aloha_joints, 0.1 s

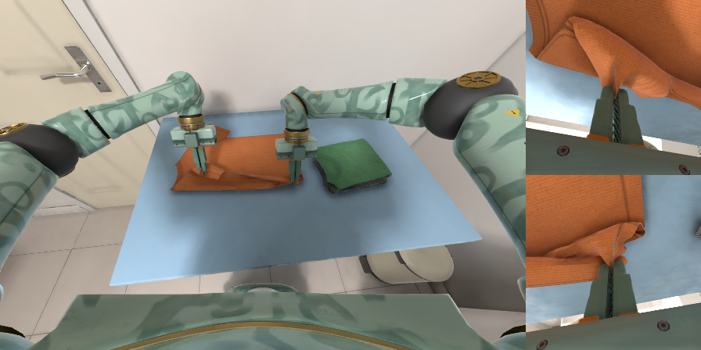R joints 99 16 -113 75 -95 102 -164, 457 -97 51, -46 -4 -89, 9 -100 0, 3. L joints 83 30 -82 75 146 -132 100, 481 187 73, -47 -4 -88, 10 -100 -1, 4. Torso joints 283. Base. Head 0 56. Camera 160 0 506, 56 0 -83, 0 -100 0
[1.449, 0.528, -1.431, 1.306, 2.549, -2.298, 1.740, 0.03, 1.723, 0.274, -1.977, 1.307, -1.650, 1.784, -2.860, 0.03, 0.283, 0.000, 0.000, 0.000, 0.000, 0.977]

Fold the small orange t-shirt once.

[1.454, 0.536, -1.435, 1.325, 2.555, -2.295, 1.750, 0.03, 1.723, 0.273, -1.978, 1.307, -1.650, 1.784, -2.861, 0.00, 0.283, 0.000, 0.000, 0.000, 0.002, 0.978]
